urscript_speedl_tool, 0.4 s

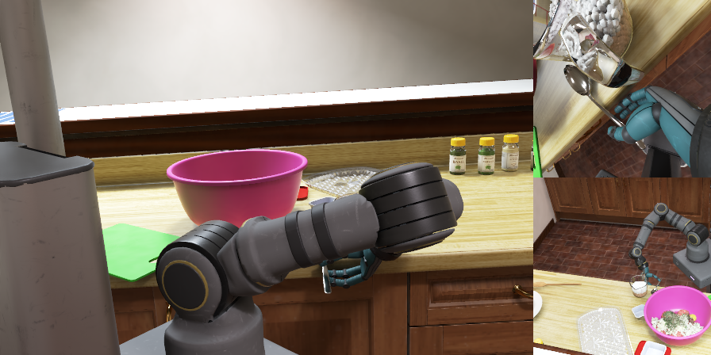R 87 423 933, -95 22 21, 28 89 36, 24, tips 12 21 104, 20 58 105, 6 58 105. Camera 414, -2 25 97, 100 6 0

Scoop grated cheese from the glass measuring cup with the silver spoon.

speedl(in_tool([-0.001, 0.000, 0.000, 0.00, 0.00, 0.00]), a=5)
rq_move(195)
set_thumb([0.000, 0.007, 0.000])
set_index([0.000, -0.010, 0.000])
set_middle([0.002, -0.011, 0.000])
